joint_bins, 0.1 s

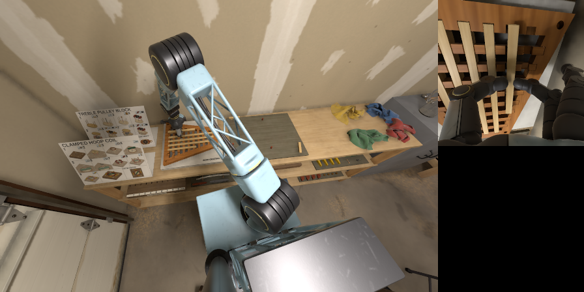R joints -26 51 -4 96 -5 25 36, 745 268 74, 15 -3 -99, 98 -14 15, 9, tips 0 -18 158, 30 106 171, 0 14 160, -30 105 171. Torso joints 652. Base. Head -16 57. Camera 7 184 930, 52 -15 -84, -27 -96 0

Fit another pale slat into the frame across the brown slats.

128 129 128 127 128 128 128 0 128 128 128 128 128 128 128 128 128 128 128 128 128 128 128 128 128 128
